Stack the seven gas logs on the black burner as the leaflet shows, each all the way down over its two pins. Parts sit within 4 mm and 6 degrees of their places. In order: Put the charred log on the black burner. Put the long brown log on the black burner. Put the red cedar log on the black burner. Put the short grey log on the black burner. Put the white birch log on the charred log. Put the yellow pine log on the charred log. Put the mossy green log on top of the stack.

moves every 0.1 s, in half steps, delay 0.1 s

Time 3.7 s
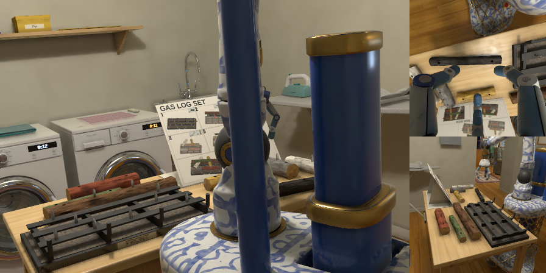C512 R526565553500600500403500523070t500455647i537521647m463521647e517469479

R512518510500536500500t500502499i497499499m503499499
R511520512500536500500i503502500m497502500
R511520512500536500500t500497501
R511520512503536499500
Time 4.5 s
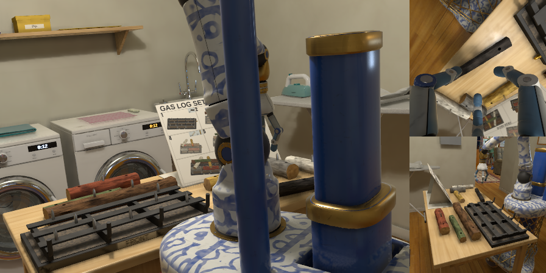C512 R531575558499600500432500573067t500458647i536521646m464521646e496474496

R514524511500536500500
R513524513500536500500
R513526513501536498500
R511530512501534498500
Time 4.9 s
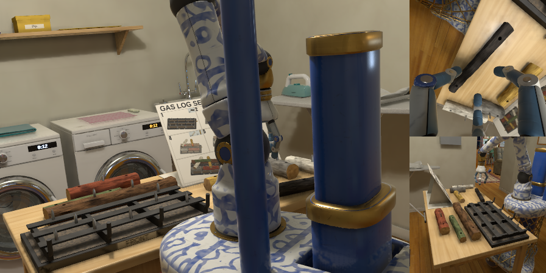C512 R533580561499600499451500587067t500458647i536521646m464521646e493477502

R510534511502524501500
R511534509502512501500e493520533
R507522504
hold
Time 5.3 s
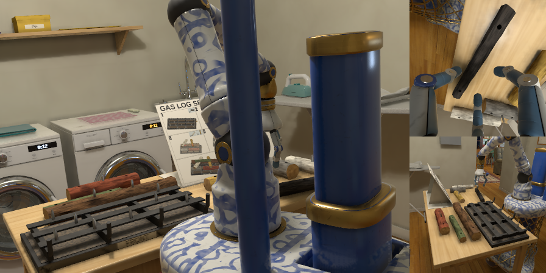C512 R536587563499600500465500594067t500458647i536521646m464521646e490482511

hold
hold
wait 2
R500498500
R499498502
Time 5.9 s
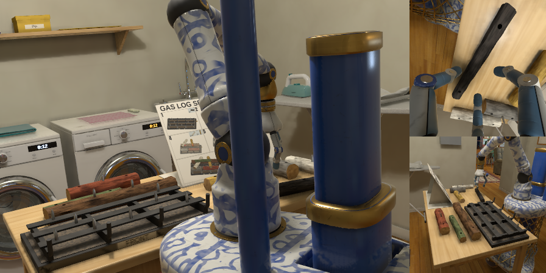C512 R536587563499600500465500594067t500458647i536521646m464521646e490482511

hold
hold
hold
R502520501
R502544504
